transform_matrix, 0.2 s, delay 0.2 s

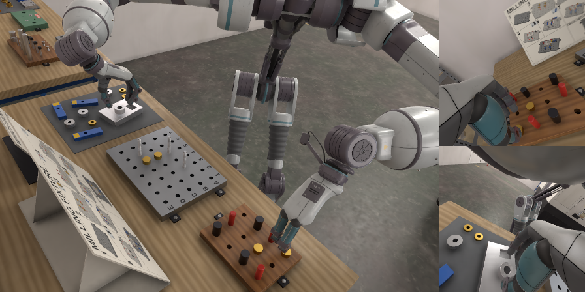R 195 -541 68, -1 1 -100, -58 82 2, 48, tips 21 24 153, 34 92 155, 9 92 154. L 691 -9 88, 3 -2 -100, -80 60 -3, 31, tips 22 -32 153, 34 -84 155, 9 -84 154. Camera 1188 -231 755, -76 4 -64, -4 99 12
right matrix: -0.816 -0.577 -0.010 0.195 -0.577 0.816 0.011 -0.541 0.002 0.015 -1.000 0.068; gripper: 0.048; thumb: 0.021 0.024 0.153; index: 0.034 0.092 0.155; middle: 0.009 0.092 0.154
left matrix: -0.598 -0.801 0.028 0.691 -0.801 0.598 -0.019 -0.009 -0.002 -0.033 -0.999 0.088; gripper: 0.031; thumb: 0.022 -0.032 0.153; index: 0.034 -0.084 0.155; middle: 0.009 -0.084 0.154

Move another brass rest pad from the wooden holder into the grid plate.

right matrix: -0.816 -0.577 -0.011 0.195 -0.578 0.816 0.011 -0.541 0.003 0.016 -1.000 0.068; thumb: 0.022 0.023 0.154; index: 0.034 0.092 0.154
left matrix: -0.591 -0.806 0.028 0.699 -0.806 0.591 -0.018 0.002 -0.002 -0.033 -0.999 0.039; thumb: 0.022 -0.033 0.154
